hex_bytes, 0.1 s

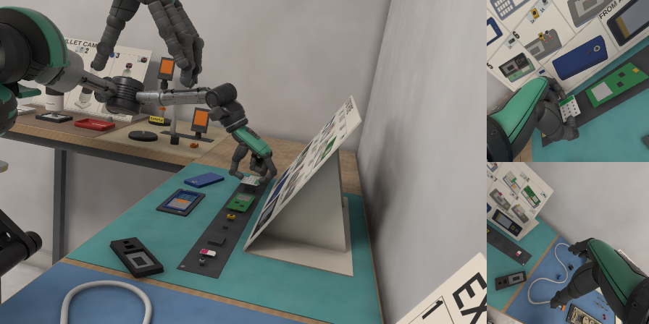R -116 51 545, 0 100 0, 99 0 -13, 96, tips 15 -12 123, 21 106 124, 4 106 125, -13 107 122, -28 104 102. L 65 332 1006, 0 100 0, -97 0 23, 23, tips 17 -20 107, 17 -72 108, 6 -44 65, -10 -42 58, -21 -41 53. Base. Camera 359, 4 27 96, 99 -14 0

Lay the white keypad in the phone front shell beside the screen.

80080080080080080000080080080080080080080080080080080080080080080085784A7C38047FF92AEB2800800800800800800800800800800800800800800800800800800
